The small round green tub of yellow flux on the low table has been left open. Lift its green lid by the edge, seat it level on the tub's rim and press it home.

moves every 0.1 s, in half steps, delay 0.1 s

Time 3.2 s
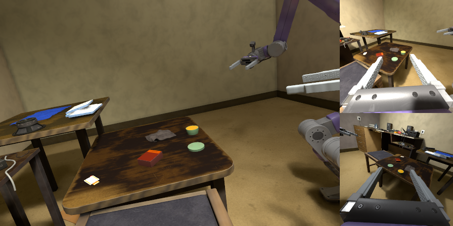C516 R586532513427517434432493573080e661442513 L570530366439515578578492562080e641444360

hold
L490504512497498498500
L473512530493496493500
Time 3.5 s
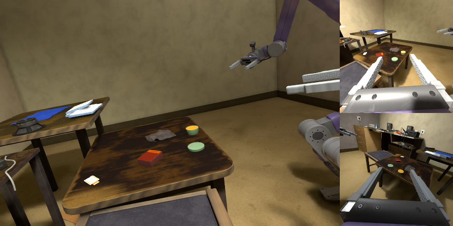C516 R586532513427517434432493573080e661442513 L570530366439515578578492562080e641444360

L457522551487494487500
L444532566485490483500
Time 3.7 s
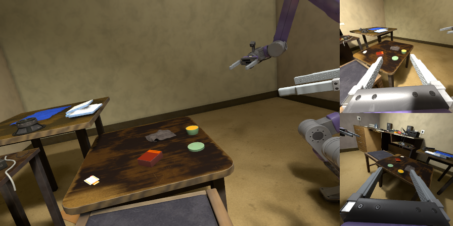C516 R586532513427517434432493573080e661442513 L566532371439520576576491564080e641443363

L440538573482488481500
L439540575481490482500
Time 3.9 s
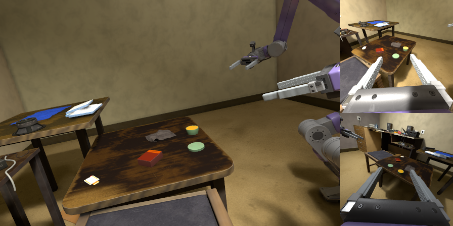C516 R586532513427517434432493573080e661442513 L560536378437529572573490567080e641442368

L440544573481490482500
L441546571482488481500
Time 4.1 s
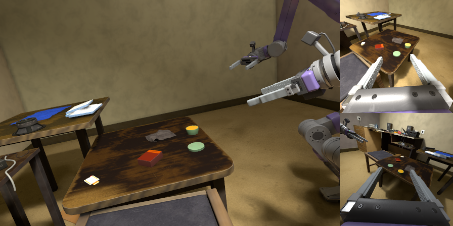C516 R586532513427517434432493573080e661442513 L555539385437536569571490570080e640440374

L442548570482488481500
L444550571481488482500
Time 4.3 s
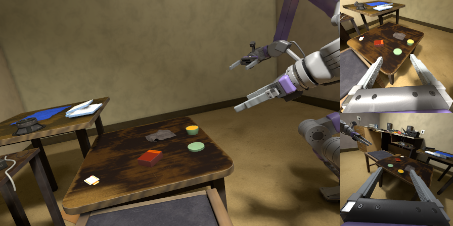C516 R586532513427517434432493573080e661442513 L546546395438547562566490574080e639440379

L445554569481490482500
L444554566482490481500
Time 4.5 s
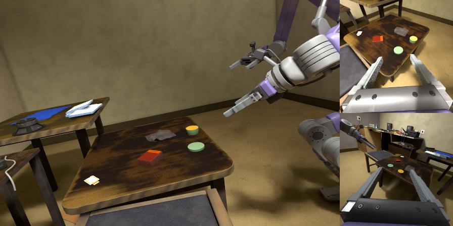C516 R586532513427517434432493573080e661442513 L540552402439556556563491578080e637441384

L444556566482488481500
L447558566481488482500
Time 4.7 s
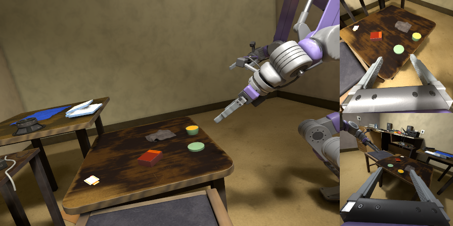C516 R586532513427517434432493573080e661442513 L534558410441564549559492580080e635443388

L449562562481490482500
L449564560482490481500
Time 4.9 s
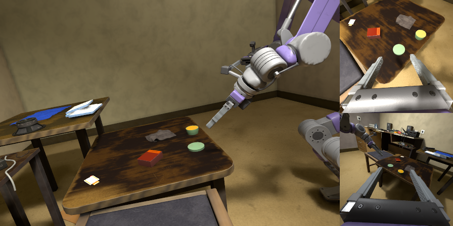C516 R586532513427517434432493573080e661442513 L528564417444571542555494583080e631446392

L448568557482488481500
L451570552482488481500
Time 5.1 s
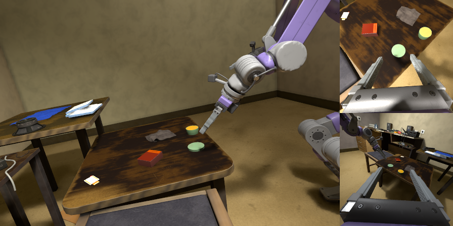C516 R586532513427517434432493573080e661442513 L524570422447576537553496585080e627452396

L459562540484492485500
L471550526491496492500
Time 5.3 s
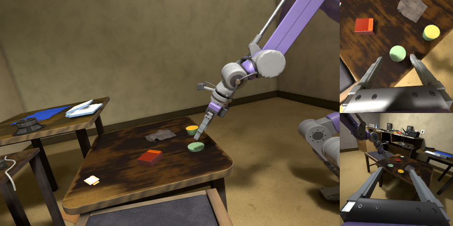C516 R586532513427517434432493573080e661442513 L517579429453584527548498588080e623459401

L484532513497498498500
L495512504
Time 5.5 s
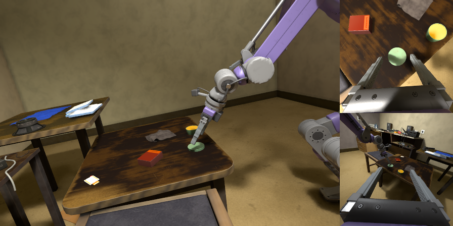C516 R586532513427517434432493573080e661442513 L514584431454585525547500588080e620465403

hold
hold
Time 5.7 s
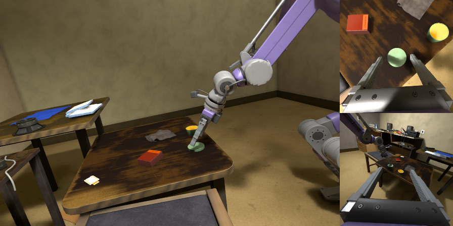C516 R586532513427517434432493573080e661442513 L514585432454585524547500588080e619467404

L498502499
L496510502
L491520506
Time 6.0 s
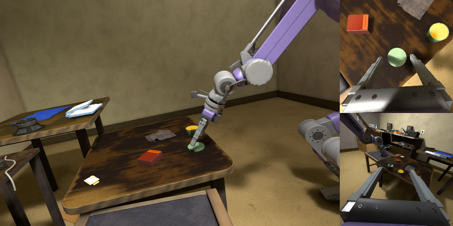C516 R586532513427517434432493573080e661442513 L514585432454585524547500588080e619467404

L491526506
L492526504
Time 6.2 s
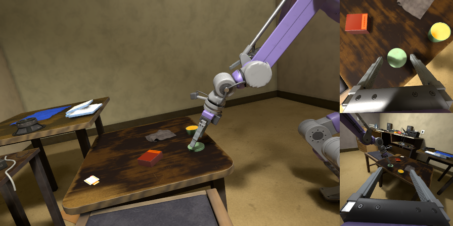C516 R586532513427517434432493573080e661442513 L513586432454585524547500588080e618469404

L496522502
L499516502
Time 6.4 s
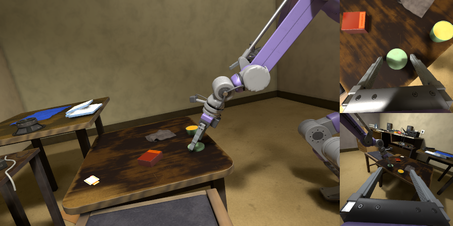C516 R586532513427517434432493573080e661442513 L512590433454585524547500588080e617472405

L500508500
hold
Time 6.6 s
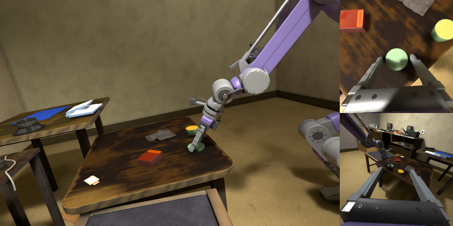C516 R586532513427517434432493573080e661442513 L512592433454585524547500588080e616473405

L500500500500500500483
hold
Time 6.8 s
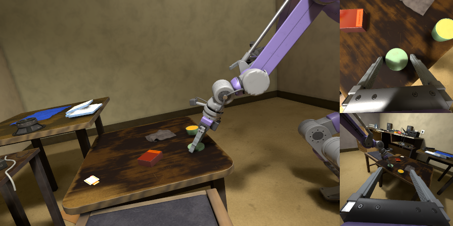C516 R586532513427517434432493573080e661442513 L512592433454585524547500588080e616474405

hold
hold
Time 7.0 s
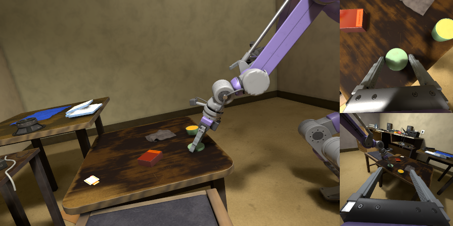C516 R586532513427517434432493573080e661442513 L512592433454585524547500588067e616474405

hold
L500500500500500500495
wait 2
L501480506
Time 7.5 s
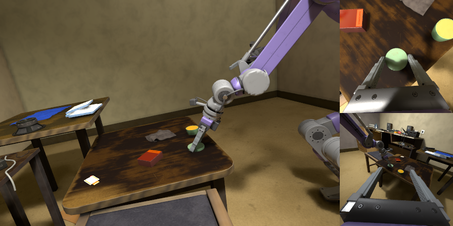C516 R586532513427517434432493573080e661442513 L512592433454585524547500588067e616474405

L501460517500502500500
L502452547500510500500
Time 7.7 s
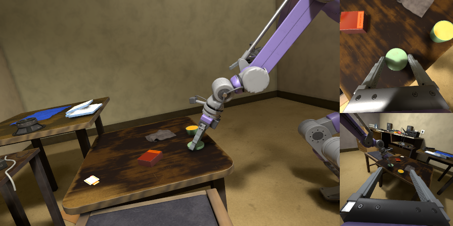C516 R586532513427517434432493573080e661442513 L512591433454585525547500588067e617472405

L504454577500516500500
L503466598500520500500
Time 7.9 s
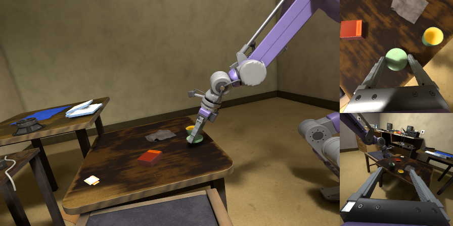C516 R586532513427517434432493573080e661442513 L512584440455585527551500586067e618469406

L503482605500520500500
L504498606500520500500
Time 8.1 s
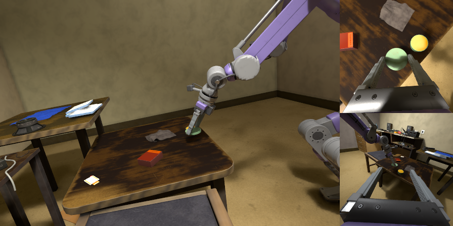C516 R586532513427517434432493573080e661442513 L513581451458586530557500582066e619468409

L505506601500518500500
L503514579502512501500
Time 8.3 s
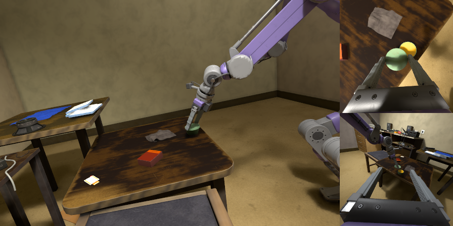C516 R586532513427517434432493573080e661442513 L513581463460586533563500577066e619471414

L502518552502506501500
L501512527
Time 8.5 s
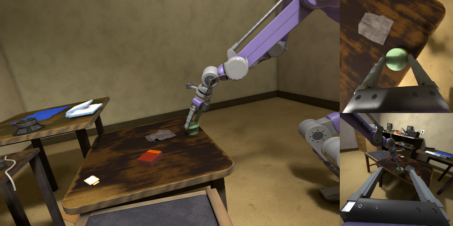C516 R586532513427517434432493573080e661442513 L514583471461585534566500575066e619475417

hold
hold
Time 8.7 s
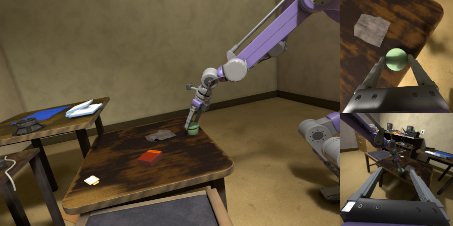C516 R586532513427517434432493573080e661442513 L514584473461585535567500575066e619477419

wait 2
L499506497
L499512497
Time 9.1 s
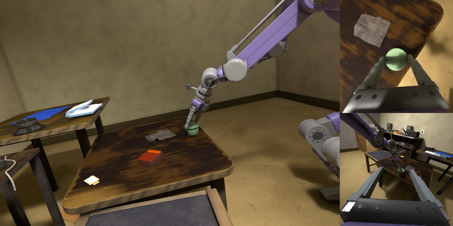C516 R586532513427517434432493573080e661442513 L514584473461585535567500575066e619477419

L498514499
L498514499500500500514
